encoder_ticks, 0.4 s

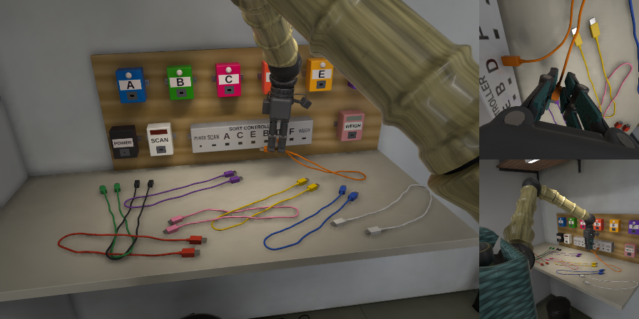R joints 133 26 -75 98 54 -56 -105, 341 -887 119, 7 -1 -100, 7 100 -1, 16. Torso joints 609. Base. Camera 386 39 527, 6 -89 -44, -100 -6 -3
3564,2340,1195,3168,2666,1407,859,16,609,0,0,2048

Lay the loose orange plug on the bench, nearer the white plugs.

3519,2310,1138,3238,2749,1384,1143,0,609,0,0,2048
